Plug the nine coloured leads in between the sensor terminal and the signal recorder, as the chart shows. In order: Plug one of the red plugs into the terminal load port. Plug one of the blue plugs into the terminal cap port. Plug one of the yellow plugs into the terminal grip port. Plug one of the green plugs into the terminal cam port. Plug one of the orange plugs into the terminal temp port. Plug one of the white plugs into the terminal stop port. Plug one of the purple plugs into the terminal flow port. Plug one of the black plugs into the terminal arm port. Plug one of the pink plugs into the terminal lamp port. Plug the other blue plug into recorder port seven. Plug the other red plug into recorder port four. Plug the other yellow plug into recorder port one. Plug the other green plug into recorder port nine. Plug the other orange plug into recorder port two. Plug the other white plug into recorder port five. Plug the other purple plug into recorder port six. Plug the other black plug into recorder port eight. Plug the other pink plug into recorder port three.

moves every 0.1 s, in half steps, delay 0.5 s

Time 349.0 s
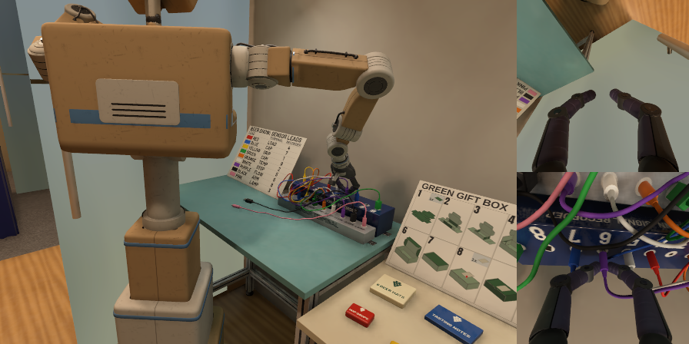C517 R592601524537582544429495570005t500490645i500512646e578498459 L388558550491594533403499476020t500518646i500482647e351462534

R497508493
hold
R499506496
R499506496
R497506495
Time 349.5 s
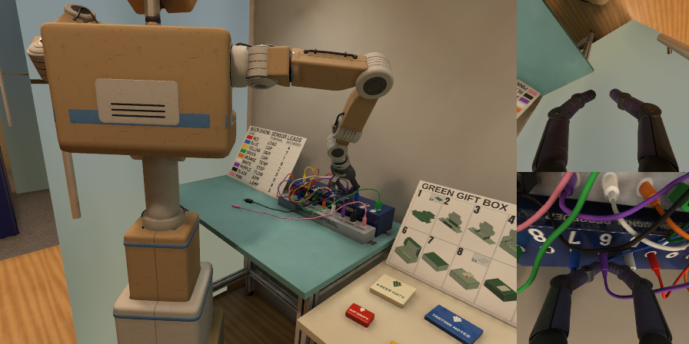C517 R592602524537582544429494570005t500491644i500512646e578498460 L388558550491594533403499476020t500518646i500482647e352462534

R497506495
hold
hold
Rt500525485i500461474
R499504496t500512494i500477488
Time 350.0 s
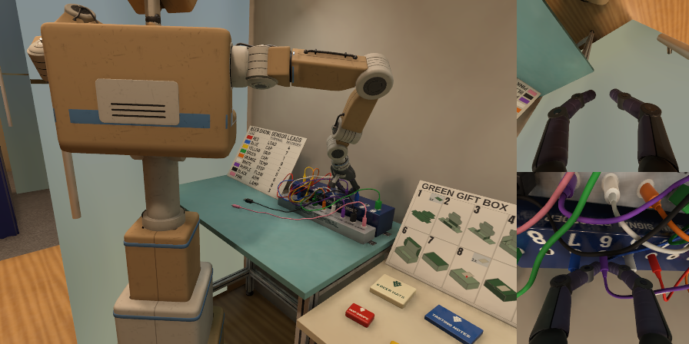C517 R592603524537582544429494571005t500490644i500512646e578499460 L388558550491594533403499476020t500518646i500482647e352462534

R499502496t500497500i500498498
R497498493t500491501i500506500
R494484489t500491502i500507501
R488466486t500492502i500507501e499484478
R476444482t500497501
R462434484500502502500t500500499i500501500
R445438500490512511500t500501500i500499500
R437448515481520519500t500501500e509498552 Le500500500
R434452523476526525500e511508589
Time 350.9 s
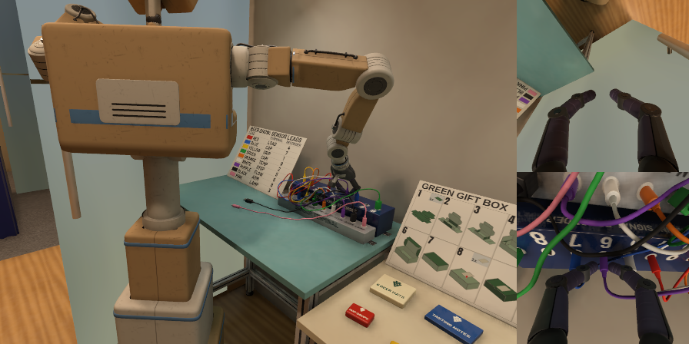C517 R591600523537582543429495570021t500480646i500518647e578497457 L388558550491594533403499476020t500518646i500482647e352462534

R425466528471534534500
R417476532470542542500
R415490530471546546500
R413500530473546549500
R415508530478544551500
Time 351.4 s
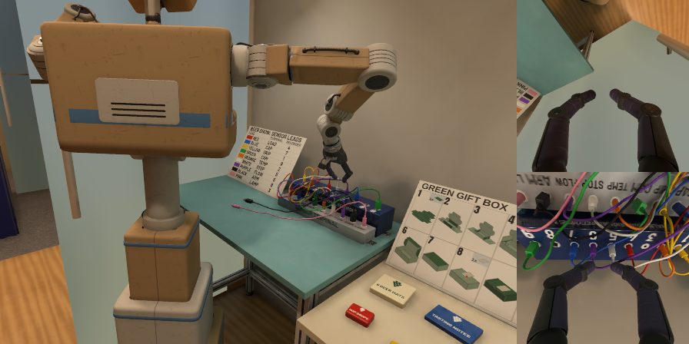C517 R579587523532589533436494577021t500481646i500519647e578494460 L388558550491594533403499476020t500518646i500482647e351462534

R419510529484544554500
R424508525490544555500
R424510525494544556500
R424516525500542555500
R424522525506544555500
